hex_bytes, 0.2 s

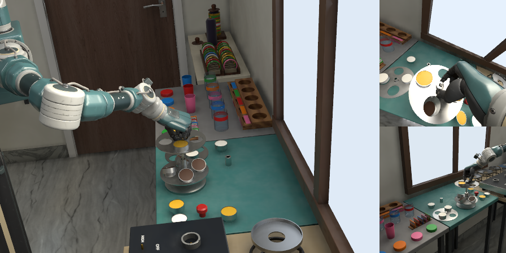R -95 763 1424, -1 95 31, 100 0 3, 8, tips 16 30 124, 15 61 125, 6 45 63, -10 43 57, -22 41 51. Base. Camera 1745, -4 46 89, 100 9 0

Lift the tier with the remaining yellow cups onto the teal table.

800800800800800800FFF800800800800800800800800800800800800800800800800800800
